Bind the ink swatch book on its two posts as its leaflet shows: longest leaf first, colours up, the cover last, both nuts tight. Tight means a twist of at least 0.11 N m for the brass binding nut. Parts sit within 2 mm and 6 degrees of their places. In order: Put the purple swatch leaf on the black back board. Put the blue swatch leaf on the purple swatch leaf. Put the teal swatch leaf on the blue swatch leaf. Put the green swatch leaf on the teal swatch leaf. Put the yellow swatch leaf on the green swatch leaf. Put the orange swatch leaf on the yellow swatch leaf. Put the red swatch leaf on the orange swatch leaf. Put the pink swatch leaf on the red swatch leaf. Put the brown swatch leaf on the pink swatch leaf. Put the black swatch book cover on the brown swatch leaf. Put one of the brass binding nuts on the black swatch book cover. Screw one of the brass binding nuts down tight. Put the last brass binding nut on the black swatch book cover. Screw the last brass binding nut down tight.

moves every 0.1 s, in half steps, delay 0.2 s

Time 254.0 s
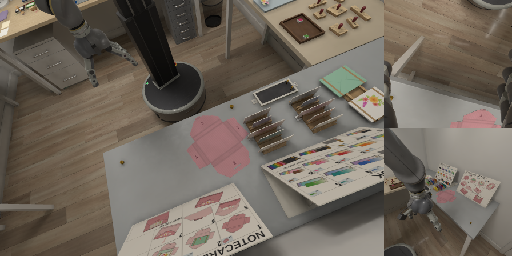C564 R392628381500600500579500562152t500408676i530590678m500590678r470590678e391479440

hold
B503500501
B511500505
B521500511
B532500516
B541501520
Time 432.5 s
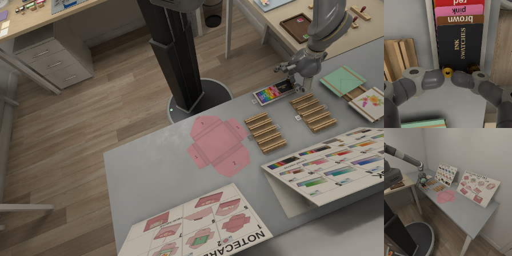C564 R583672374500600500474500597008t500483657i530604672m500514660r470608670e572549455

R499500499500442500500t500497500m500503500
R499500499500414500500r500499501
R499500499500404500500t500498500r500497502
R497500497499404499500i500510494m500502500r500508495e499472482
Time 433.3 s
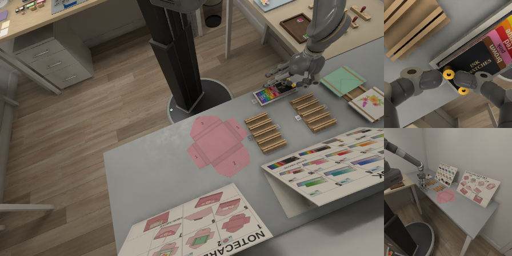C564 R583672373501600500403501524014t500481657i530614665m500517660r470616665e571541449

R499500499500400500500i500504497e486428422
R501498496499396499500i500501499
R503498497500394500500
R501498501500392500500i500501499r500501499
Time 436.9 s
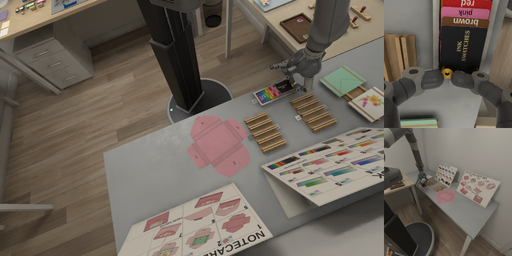C564 R583672374501600500469500595008t500483658i530621660m500513660r470620661e545513387

R503500500501610501500i500494505
R503500500500608500500i500496503r500501499
R500500500500608500500i500496503m500497499
R500500500501610501500i500499501e523504541
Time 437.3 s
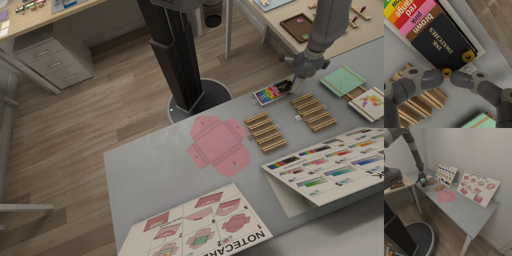C564 R583672373500600501548499588008t500482658i530613666m500513660r470613667e550512394

R501500501501610501500
R501500501500608503500
R501500501499608501500i500501499
R501500501500610500500
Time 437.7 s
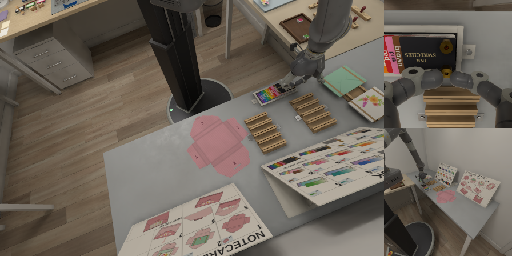C564 R583672373500600501598500522007t500482658i530612667m500512660r470609670e555513402

R500500500500610500500t500504498
R501500499501608501500i500498501
R501500499501608501500i500497502r500504497
R500500500500608500500i500496502e523520550
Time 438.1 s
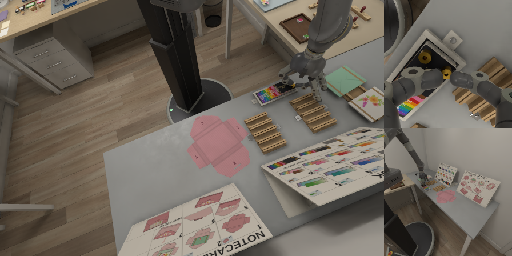C564 R583672373500600501581501441007t500482658i530613667m500512660r470609670e559515411

R500500500499610501500i500496502
R500500500499610501500i500497502
R499500499500610500500i500496502
R497500500500608500500
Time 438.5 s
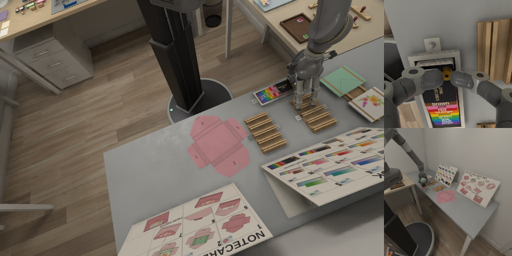C564 R583672373500600501509501400007t500482658i530607670m500513660r470609670e564520422

R497500503501608501500
R497500503501606501500
R499502501499606501500e514534545
R500502503499604501500
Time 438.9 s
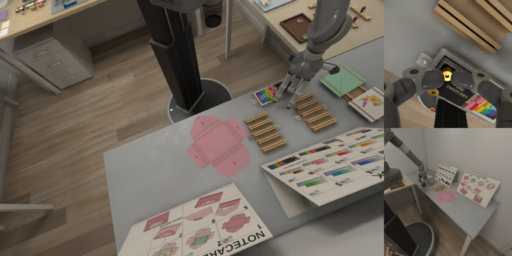C564 R583672373501600501432502427007t500483658i530604672m500514661r470609670e568525431

R500500503500604500500
R500500503500602500500e508534540
R500500503500600500500m500495497
R501500504500600500500
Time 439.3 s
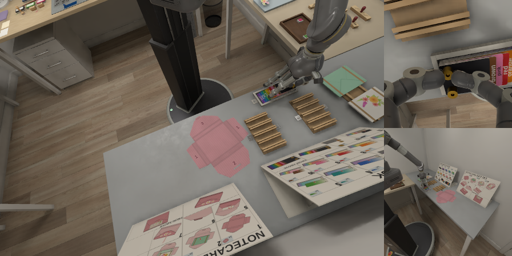C564 R583672373501600501400501499007t500484657i530604672m500514661r470609670e570532440

R503502503501600501500
R503502500501600501500
R503500500500598500500e502534528
R501500501500586500500
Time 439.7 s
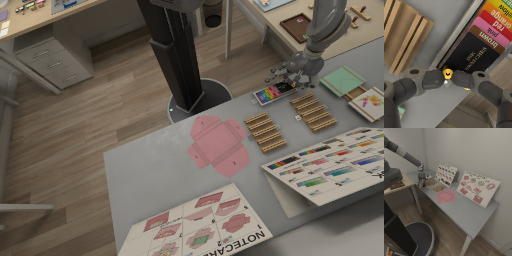C564 R583672373501600501427500569007t500484657i530604672m500514661r470609670e571538447

R501500501499548501500
R500500500500514500500
R500500500
hold
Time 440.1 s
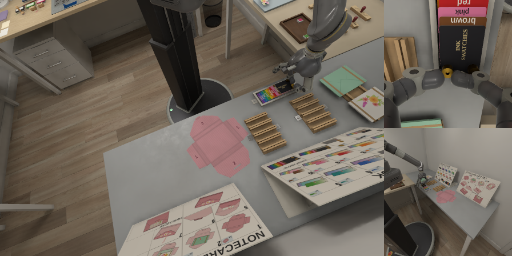C564 R583672374501600500470500595007t500483658i530604672m500514660r470609670e572544452

Rt500501499m500497498r500503498
R500500500500494500500t500501500m500499500r500501499
R500500500500480500500t500499500m500501500r500501500
R499500499499444501500t500497500m500503500
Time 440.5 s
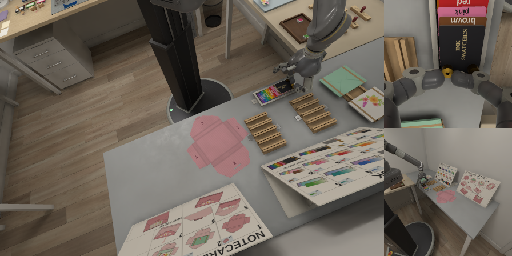C564 R583672374501600500469500595008t500483658i530604672m500514660r470609669e572544452

R499500499499414501500m500503500r500501499
R499500499500402500500i500505497m500503500r500504497
R499500499501400499500i500512492r500510493e498472472
R499500499501400499500i500514491r500512491e494458453
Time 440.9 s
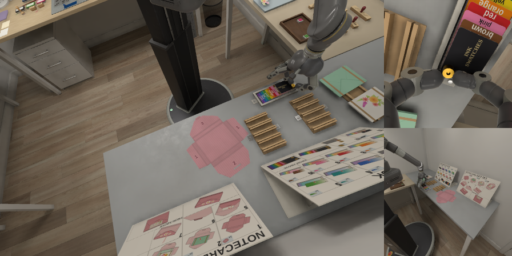C564 R583672373500600500429500570012t500481658i530604671m500516660r470609670e571540449

R499500499500400500500i500512491r500511491e489448446
R500498497499398499500i500509493
R499498499499398499500i500507495r500504496
R500498500500396500500r500505496
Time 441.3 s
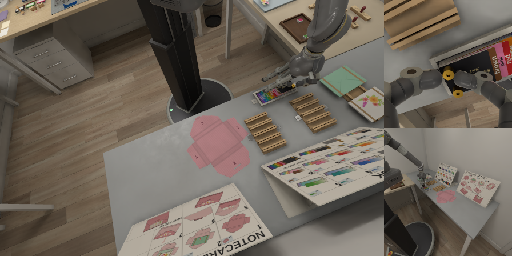C564 R583672373501600500400501500014t500480658i530618662m500518660r470620661e570531440

R501500499500392500500i500502498
R500500497500390500500
R500500497500390500500
R503498500501392499500i500501499
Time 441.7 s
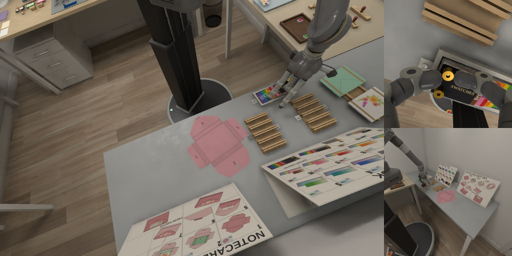C564 R583672373501600500432501426014t500480658i530624658m500518660r470624658e567524430

R501498501501392499500e482478456
R500500500500390500500
R501500501500390500500
R503500500500392500500
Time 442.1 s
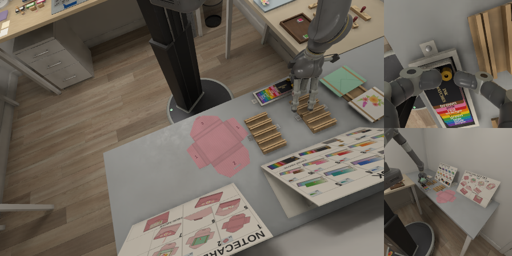C564 R583672373500600501510501401014t500480658i530624657m500518660r470625657e563518420

R500500500500392500500
R500498500501392499500
R500500500501392499500
R500500500500416500500
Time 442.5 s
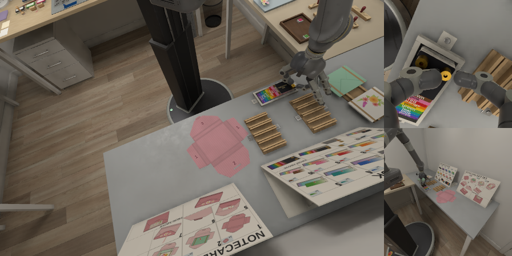C564 R584672373500600501582501442014t500480658i530624657m500518660r470625657e559515410

R501500501500462500500
hold
Rt500501500
hold
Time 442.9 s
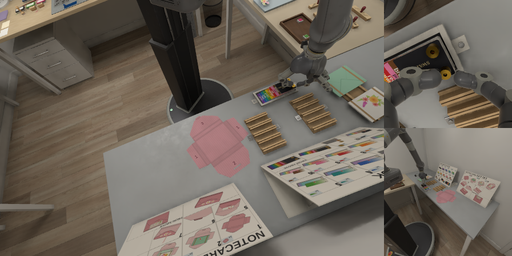C564 R584672373500600501599500488015t500480658i530624657m500518660r470625657e555513403

Rm500495500
R497500500500502500500
R497500500500504500500t500500499m500495500
R497500500500506500500t500500499m500494500
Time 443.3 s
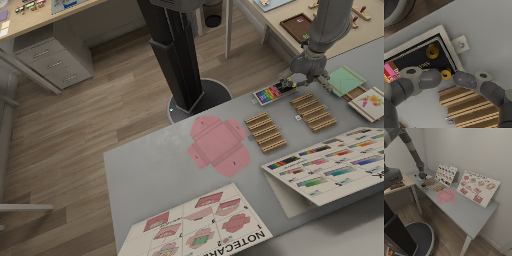C564 R584672373500600501599500487011t500480658i530624657m500514660r470625657e555513403

R499500499500508500500t500499500m500495500
R500500500500510500500t500502499i500500501m500497498r500499501
R497500500500534500500t500504498i500497503m500495496r500497503
R497500500500572500500t500506498i500495505m500493496r500495504
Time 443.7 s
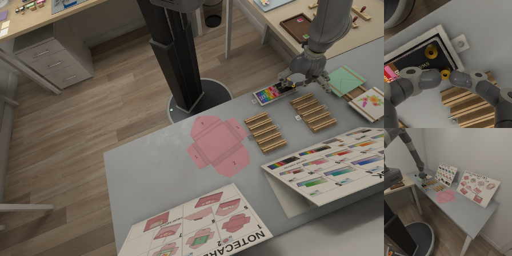C564 R584672373500600501598500482008t500479658i530625657m500511661r470625657e555513403

R499500499500598500500t500506498i500493506m500492496e522508543
R499500499501604501500m500491495r500497503
R497500500501604501500t500506498i500498502m500490495r500494504
R499500501500606500500t500506497i500497502m500489494r500494505
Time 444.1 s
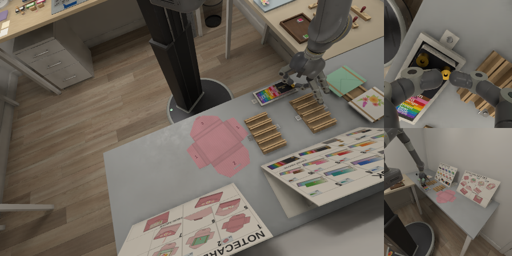C564 R583672373500600501572500431007t500481658i530619662m500512661r470620661e558514408

R499500501499606501500t500507497
R499500501500604503500m500487493r500496503
R499502501500604500500t500508496i500496503m500487492r500498501
R500502503500606500500i500495503m500486492
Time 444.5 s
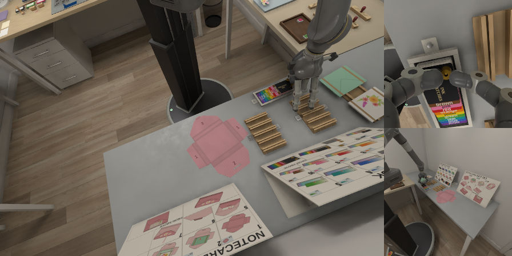C564 R583672373500600501499501400007t500482658i530615664m500512661r470615665e563518418

R499500501500606500500t500508495i500495503m500485491r500497501
R500500503500606503500e518532553
R500502503500606503500t500509495i500498501m500483490r500497502
R500502503500604500500t500510494i500498501m500483489r500498502
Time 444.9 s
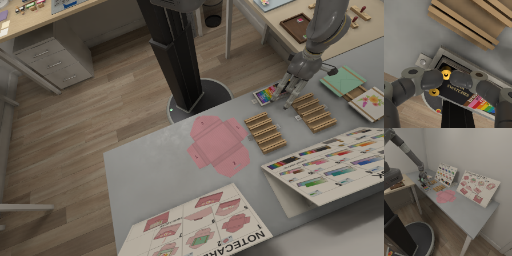C564 R582672373501600501426502432007t500482658i530610668m500512661r470611667e567523428

R501500504500604500500
R501500504501602501500t500511494i500498502m500481488r500497502e511534545
R501502504500600500500t500511493i500498502m500480487r500497502
R503502503499600501500
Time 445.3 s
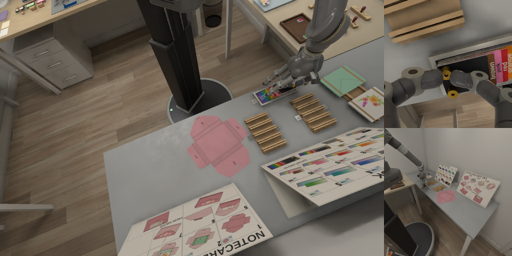C564 R582672373501600501400501506007t500482658i530608669m500512661r470609669e569529437

R501502501501602501500t500512493i500497502m500479487r500497501
R503502500501602501500m500478486r500498501e504534533
R501502499499588501500e505556545
R501500499499548501500t500513492i500498501m500477485r500498501
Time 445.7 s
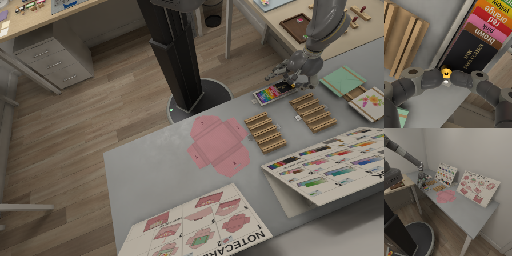C564 R582672374501600501433500574008t500482658i530606671m500512661r470605671e571536446

R500500500500514500500
Rt500514491i500498501m500476484r500497502
Rt500515490i500497501m500476483
Rt500510494i500498501m500483490
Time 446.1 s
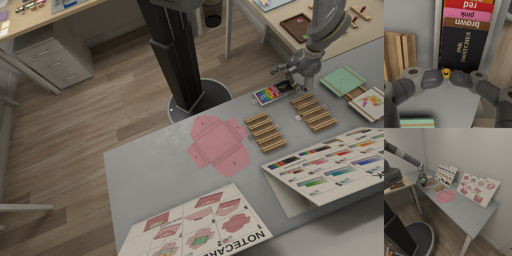C564 R583672374501600500460500592007t500482659i530604672m500512661r470603672e572543452

Rt500502499i500501500m500496498r500500499
Rt500499500i500502499m500501500r500501499
Rt500497500m500503500
Rt500496500m500504500
Rt500493500i500506497m500509500r500506497
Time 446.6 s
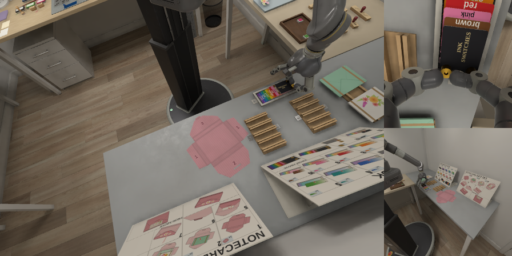C564 R583672374501600500459500591007t500481659i530603672m500512661r470602673e572543451

R499496499t500487500i500513492m500515499r500513492
R500480500t500483503i500515489m500522500r500515490e497490508
R496460499t500487501i500511491r500514490e496480513
R484440498i500509492m500509501r500510492e491456511
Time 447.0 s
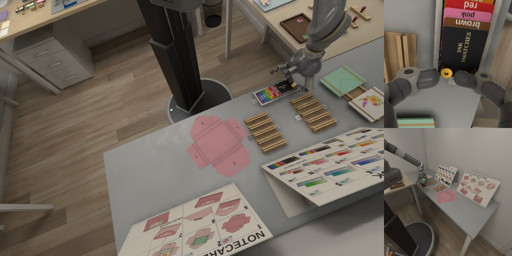C564 R583672374501600500459500591022t500475659i530609669m500520661r470608669e572543451

R472430494t500497499i500507495r500506495
R452426488m500499500r500504497
R442426486i500502498m500499500
R437426486
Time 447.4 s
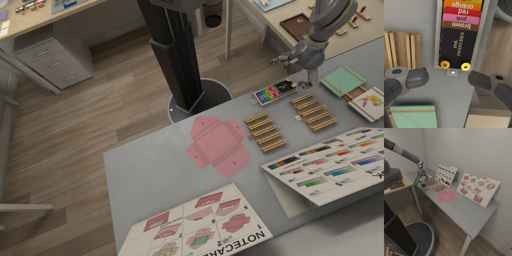C564 R579660373501600500459501591050t500463659i530622659m500536662r470622659e570534454

R438426488
R444432488
R452442488
R463458491
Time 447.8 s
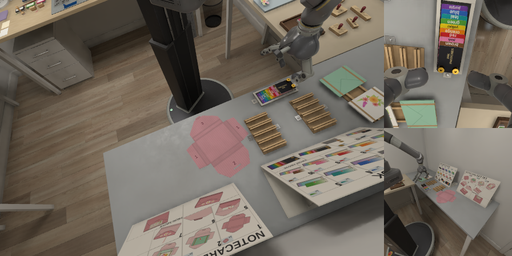C564 R565641370501600500459501591050t500462659i530624657m500536661r470625657e564516452

R477474494
R492488497
hold
hold
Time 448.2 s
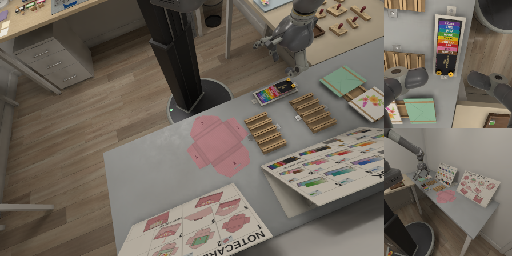C564 R558634368501600500459500591050t500462659i530624657m500536661r470625657e562511451

hold
hold
hold
hold
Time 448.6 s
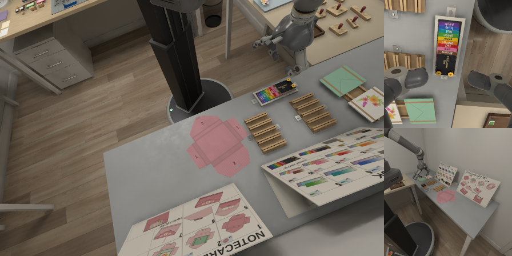C564 R558633368501600500459500591050t500462659i530624657m500536661r470625657e562510451

hold
hold
hold
hold
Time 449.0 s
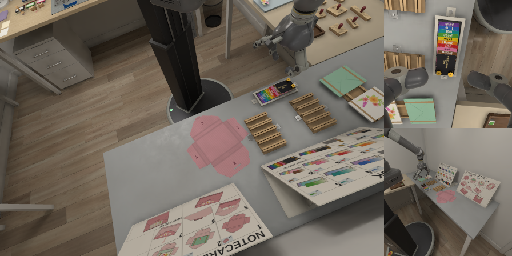C564 R558633368500600500459500591050t500462659i530624657m500536661r470625657e562511451

hold
hold
hold
hold
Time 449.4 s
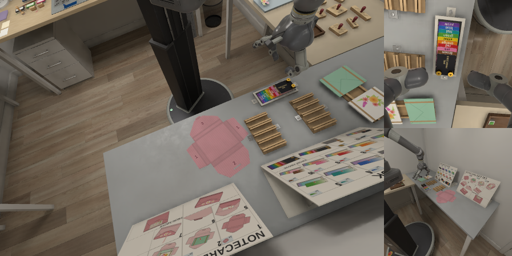C564 R558633368500600500459500591050t500462659i530624657m500536661r470625657e562511451

done
